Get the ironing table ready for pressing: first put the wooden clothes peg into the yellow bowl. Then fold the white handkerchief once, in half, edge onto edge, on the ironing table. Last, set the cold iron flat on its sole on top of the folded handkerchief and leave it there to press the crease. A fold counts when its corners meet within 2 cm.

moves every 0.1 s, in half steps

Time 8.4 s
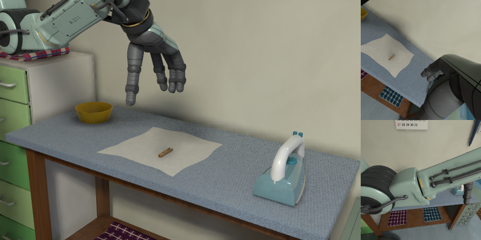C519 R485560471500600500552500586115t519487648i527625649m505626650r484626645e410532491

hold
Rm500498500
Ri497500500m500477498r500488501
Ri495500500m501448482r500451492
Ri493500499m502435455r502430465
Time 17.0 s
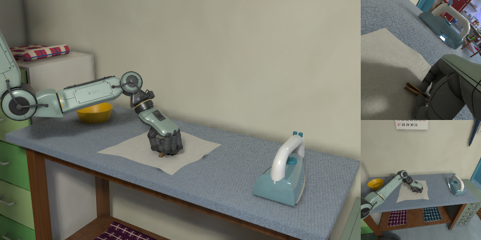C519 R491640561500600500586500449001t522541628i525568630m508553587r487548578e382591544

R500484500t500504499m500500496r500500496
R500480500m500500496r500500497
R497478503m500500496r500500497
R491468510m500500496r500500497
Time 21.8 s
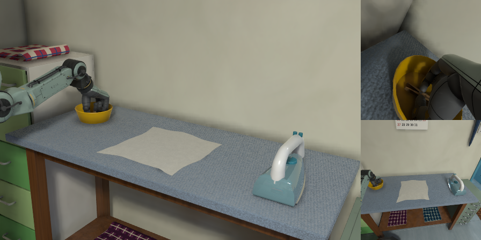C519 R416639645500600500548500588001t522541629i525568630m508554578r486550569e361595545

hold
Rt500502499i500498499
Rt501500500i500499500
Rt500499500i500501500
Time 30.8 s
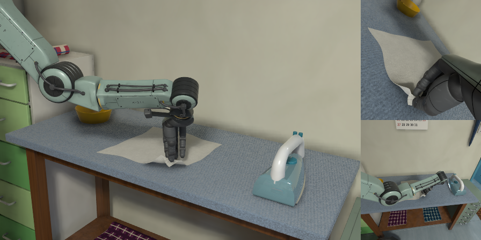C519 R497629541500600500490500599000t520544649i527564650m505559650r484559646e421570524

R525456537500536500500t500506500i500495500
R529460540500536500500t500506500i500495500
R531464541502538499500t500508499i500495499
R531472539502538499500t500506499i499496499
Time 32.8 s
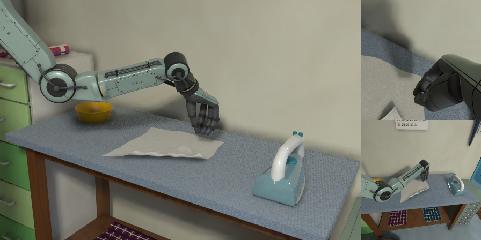C519 R519620572500600500576500565000t518552648i528564650m505561649r484563646e415575540

hold
Rt501502499i500497499m500499500
Rm500499500
Rt501501499
R498500501500498500500
R494504502500490500500t501498500i500501500m500502500r500502500
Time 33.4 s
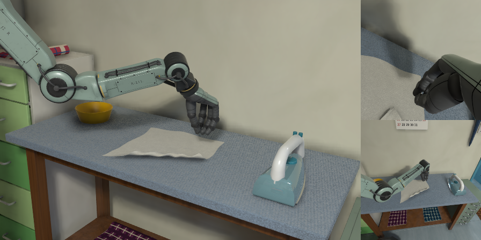C519 R519620572500600500575500566000t518551647i528563650m505561649r484563646e415575540

R489506504500482500500t501494501i500505501m500505501r500505500
R484510508500474500500t500491501i500507501m500507501r500506500
R481512512500466500500t500493501i500505500m500506500r500505500
R479512513500464500500
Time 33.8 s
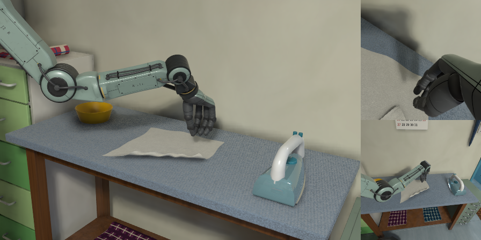C519 R516622574500600500564500577004t519545648i528568651m505566650r484568646e416574540

R477512513500464500500t501499500
R477512513500462500500
R477512513501462502500t501500500
R478512511501464502500t500501500i499499499
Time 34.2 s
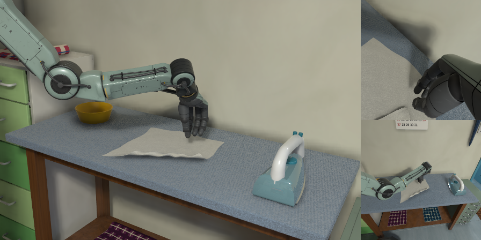C519 R511625577500600500536500593008t519543648i528570650m505569649r484569646e419572540

R478514511500464500500
R481514512500468500500i499499500
R487514510501474502500
R490522506501484502500
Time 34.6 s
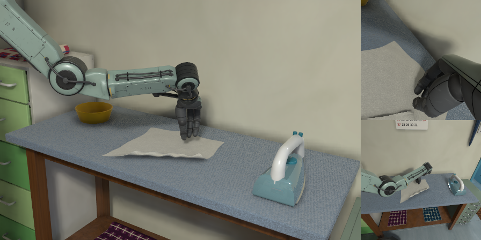C519 R507628579501600500515500599006t519543648i527569650m505569649r484569646e422569540

R494528502500492500500
R498530501
R500524500
R500514500500500500500
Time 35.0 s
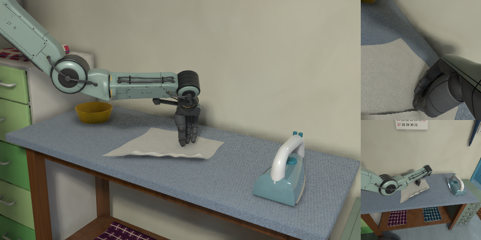C519 R506634579500600500509500600006t519544648i527568650m505569649r484569646e423568541

hold
hold
R497500493
R497500486
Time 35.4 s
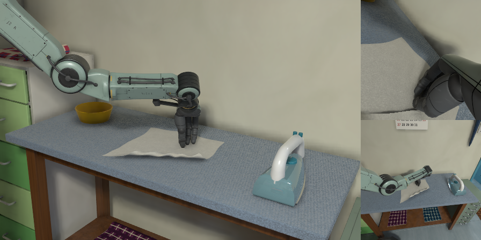C519 R506635579500600500509500600006t519544648i527568650m505569649r484569646e423568540

R498498473
R497498465
R496500463
R498500467
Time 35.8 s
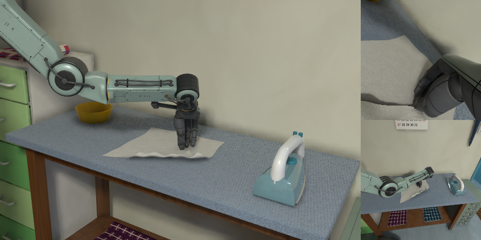C519 R505635572500600500509500600006t519544648i527568650m505569649r484569646e422569537

R498500479
hold
hold
hold
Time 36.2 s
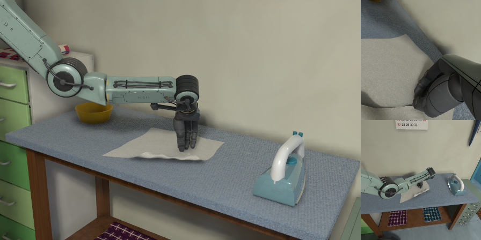C519 R505635569500600500509500600006t519544648i527568650m505569649r484569646e422570536

hold
hold
hold
hold
hold
